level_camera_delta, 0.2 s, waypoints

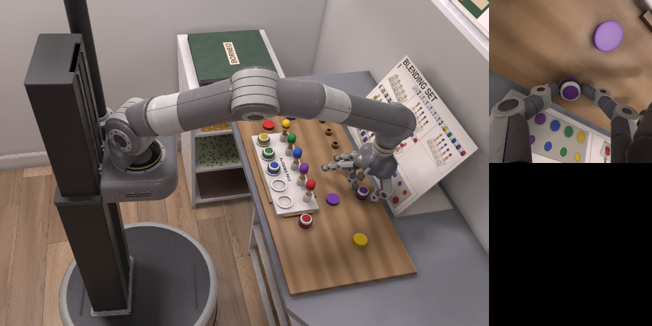R 423 1054 900, -3 100 3, -72 -4 70, 35, tips 0 -31 176, 30 124 157, 0 28 178, -30 125 157. Base. Camera 1098, 5 73 68, 100 -7 0

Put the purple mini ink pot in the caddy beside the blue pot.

R500500500500500500485t500502500i500499501m500495498r500500501 B500500500
